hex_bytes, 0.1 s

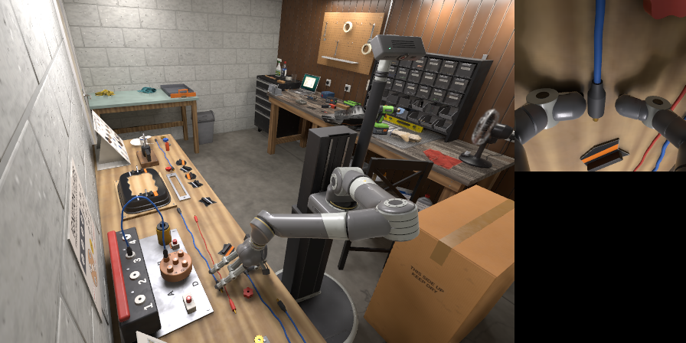R -6 861 718, -24 96 12, -86 -15 -49, 26, tips 0 -25 156, 30 123 159, 0 24 160, -30 125 157. Base. Camera 867, 3 49 87, 100 -5 0

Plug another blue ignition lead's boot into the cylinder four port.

800800800800800800D0B800800800800800800800800800800800800800800800
